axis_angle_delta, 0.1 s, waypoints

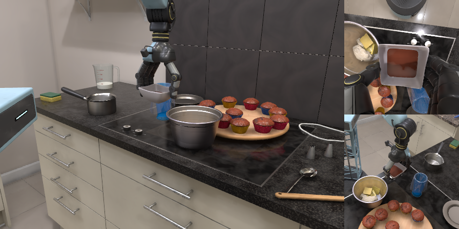R 483 568 160, -3 -10 -99, -76 65 -4, 92, tips 0 -61 176, 30 54 178, 0 54 178, -30 51 178. Camera 436 -433 406, 9 94 -32, 100 -9 1

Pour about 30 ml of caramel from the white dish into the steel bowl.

position: 1.6 -2.7 1.8; rotation: 0.05 0.65 -0.76 9.2; gripper: 7.8; thumb: 0.0 1.7 0.0; index: 0.0 -1.3 -0.1; middle: 0.0 -1.3 -0.1; ring: 0.0 -1.0 -0.1
